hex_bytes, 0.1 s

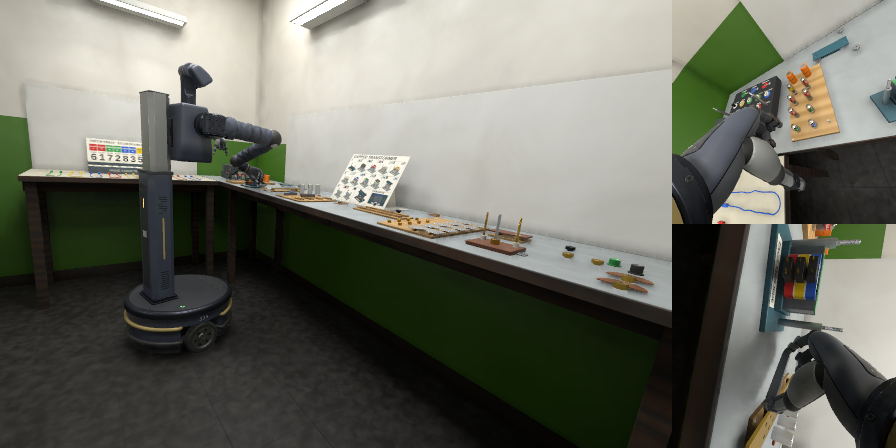R -457 173 1994, 77 64 -3, 5 -1 100, 55, tips 16 -1 124, 15 92 126, 7 45 62, -10 43 56, -22 41 51. L -813 -2 2219, 0 100 0, -52 0 -85, 62, tips 15 5 125, 15 -99 126, 6 -44 74, -10 -40 66, -21 -39 60. Base. Camera 1025, 2 19 98, 100 -8 0

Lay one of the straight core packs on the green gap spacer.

81780080C8077D37F796E8008008008008008008008008008008008008008008008008008008008008005CD800800800800800800800800800800800800800800800800800800
